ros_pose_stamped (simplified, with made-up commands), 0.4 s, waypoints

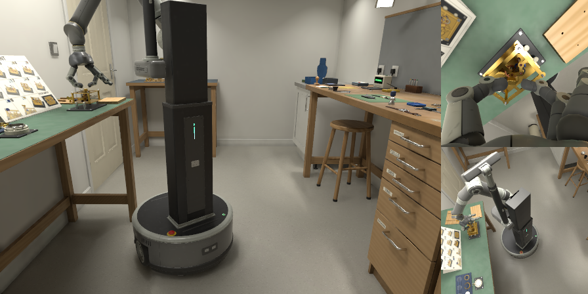R 264 402 989, 2 -4 -100, 15 -99 4, 24, tips 0 -25 157, 30 123 158, 0 22 160, -30 121 160. Base. Camera -1385 684 1130, 79 -54 -30, -57 -82 0
pose: {position: {x: 0.2643, y: 0.4024, z: 0.9895}, orientation: {x: 0.997, y: 0.077, z: 0.007, w: 0.020}}
gripper: {position: 0.0238}
thumb: {thumb_x: 0.0000, thumb_y: -0.0248, thumb_z: 0.1573}
index: {index_x: 0.0303, index_y: 0.1233, index_z: 0.1580}
middle: {middle_x: 0.0000, middle_y: 0.0223, middle_z: 0.1599}
ring: {ring_x: -0.0303, ring_y: 0.1212, ring_z: 0.1602}
base: {forward: 0.0000, left: 0.0000, turn_left: 0.000}

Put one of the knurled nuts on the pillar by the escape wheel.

pose: {position: {x: 0.3542, y: 0.3918, z: 0.9965}, orientation: {x: 0.944, y: 0.329, z: 0.012, w: 0.018}}
gripper: {position: 0.0237}
thumb: {thumb_x: 0.0000, thumb_y: -0.0249, thumb_z: 0.1575}
index: {index_x: 0.0303, index_y: 0.1239, index_z: 0.1577}
middle: {middle_x: 0.0000, middle_y: 0.0216, middle_z: 0.1598}
ring: {ring_x: -0.0303, ring_y: 0.1244, ring_z: 0.1573}
